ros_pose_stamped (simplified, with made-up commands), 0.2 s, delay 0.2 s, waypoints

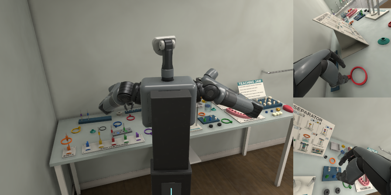R 472 -315 1110, 0 5 -100, 98 -21 -1, 11, tips 16 27 123, 25 66 125, 6 44 75, -13 40 66. L 640 292 940, -1 -3 -100, -47 88 -2, 13, tips 16 -26 124, 25 -67 125, 6 -44 75, -13 -40 67. Base. Camera -1023 80 1754, 92 3 -40, 1 -100 -4
right_pose: {position: {x: 0.4718, y: -0.3153, z: 1.1100}, orientation: {x: -0.777, y: -0.629, z: -0.016, w: 0.017}}
right_gripper: {position: 0.0109}
right_thumb: {thumb_x: 0.0164, thumb_y: 0.0274, thumb_z: 0.1230}
right_index: {index_x: 0.0252, index_y: 0.0659, index_z: 0.1246}
right_middle: {middle_x: 0.0056, middle_y: 0.0437, middle_z: 0.0748}
right_ring: {ring_x: -0.0131, ring_y: 0.0404, ring_z: 0.0664}
left_pose: {position: {x: 0.6396, y: 0.2918, z: 0.9399}, orientation: {x: 0.243, y: -0.970, z: 0.012, w: 0.008}}
left_gripper: {position: 0.0131}
left_thumb: {thumb_x: 0.0163, thumb_y: -0.0257, thumb_z: 0.1237}
left_index: {index_x: 0.0253, index_y: -0.0669, index_z: 0.1251}
left_middle: {middle_x: 0.0056, middle_y: -0.0437, middle_z: 0.0748}
left_ring: {ring_x: -0.0131, ring_y: -0.0401, ring_z: 0.0666}
base: {forward: 0.0000, left: 0.0000, turn_left: 0.000}

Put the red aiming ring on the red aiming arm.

right_pose: {position: {x: 0.4668, y: -0.4316, z: 1.1015}, orientation: {x: -0.874, y: -0.486, z: -0.012, w: 0.007}}
right_gripper: {position: 0.0103}
right_thumb: {thumb_x: 0.0165, thumb_y: 0.0273, thumb_z: 0.1231}
right_index: {index_x: 0.0256, index_y: 0.0659, index_z: 0.1246}
right_middle: {middle_x: 0.0056, middle_y: 0.0437, middle_z: 0.0749}
right_ring: {ring_x: -0.0133, ring_y: 0.0405, ring_z: 0.0659}
left_pose: {position: {x: 0.6637, y: 0.2895, z: 0.9115}, orientation: {x: 0.252, y: -0.968, z: 0.015, w: 0.003}}
left_gripper: {position: 0.0125}
left_thumb: {thumb_x: 0.0170, thumb_y: -0.0260, thumb_z: 0.1236}
left_index: {index_x: 0.0254, index_y: -0.0666, index_z: 0.1249}
left_middle: {middle_x: 0.0056, middle_y: -0.0429, middle_z: 0.0749}
left_ring: {ring_x: -0.0131, ring_y: -0.0401, ring_z: 0.0659}
base: {forward: -0.0004, left: 0.0000, turn_left: 0.000}
